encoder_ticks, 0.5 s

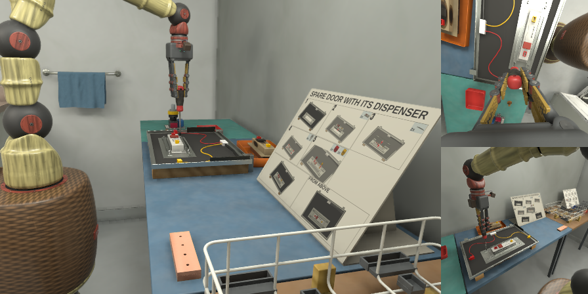R joints -28 -1 19 88 0 74 -82, 491 242 187, 0 -1 -100, -94 -34 0, 30. Torso joints 80. Camera 431 -1037 301, 17 95 -25, 99 -17 2
1732,2038,2269,3044,2044,2886,1119,30,80

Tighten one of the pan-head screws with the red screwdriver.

1732,2037,2271,3046,2048,2882,1892,0,80
